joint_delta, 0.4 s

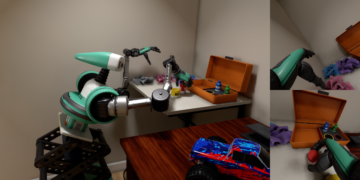R joints 121 22 -66 81 53 -89 88, 727 -28 60, 20 38 -90, 88 -47 0, 57, tips 15 9 125, 24 82 126, 6 81 126, -10 40 66, -21 39 60. L joints 83 14 6 120 16 -91 2, 647 277 204, 76 -1 -65, -64 1 -76, 96, tips 15 12 123, 21 -106 124, 4 -106 125, -13 -107 122, -28 -104 102. Torso joints 38. Base. Camera -102 -1298 498, 33 89 -31, 94 -35 1

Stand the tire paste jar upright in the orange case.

R500501501501500499500489t500504500i500492500m500492500r500500500l500500500 B500500500
